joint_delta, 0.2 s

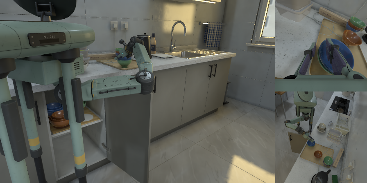R joints 59 92 -64 97 -60 59 -44, 809 74 917, 40 78 -48, 91 -30 28, 30. Torso joints 434. Base. Camera -392 -631 1150, 86 39 -34, 42 -91 2

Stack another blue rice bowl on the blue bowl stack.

R500500500500500500500470 B500500500
